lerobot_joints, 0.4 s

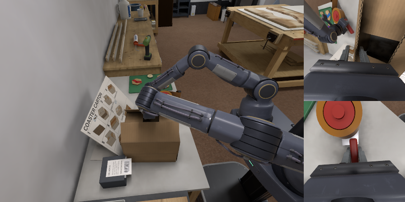R joints 11 62 -16 65 -29 62 -43, 521 -423 848, -27 -28 -92, -68 73 -2, 22. L joints -19 72 27 36 -11 70 26, 600 -184 1074, -6 -58 -81, 8 81 -58, 30. Torso joints 584. Base. Camera 628 320 1591, -5 -73 -68, -99 10 -3
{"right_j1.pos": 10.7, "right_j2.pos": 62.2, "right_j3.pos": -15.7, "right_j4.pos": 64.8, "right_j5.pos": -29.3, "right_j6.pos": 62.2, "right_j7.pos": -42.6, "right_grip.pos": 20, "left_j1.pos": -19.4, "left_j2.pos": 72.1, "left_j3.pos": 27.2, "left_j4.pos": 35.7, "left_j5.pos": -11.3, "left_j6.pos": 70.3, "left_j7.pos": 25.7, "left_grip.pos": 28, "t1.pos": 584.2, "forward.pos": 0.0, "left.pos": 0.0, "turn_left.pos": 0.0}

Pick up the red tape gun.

{"right_j1.pos": 10.8, "right_j2.pos": 62.2, "right_j3.pos": -15.8, "right_j4.pos": 65.3, "right_j5.pos": -29.4, "right_j6.pos": 61.3, "right_j7.pos": -42.3, "right_grip.pos": 41, "left_j1.pos": -19.5, "left_j2.pos": 72.2, "left_j3.pos": 27.2, "left_j4.pos": 35.3, "left_j5.pos": -11.3, "left_j6.pos": 70.6, "left_j7.pos": 25.6, "left_grip.pos": 0, "t1.pos": 584.0, "forward.pos": 0.0, "left.pos": 0.0, "turn_left.pos": 0.0}
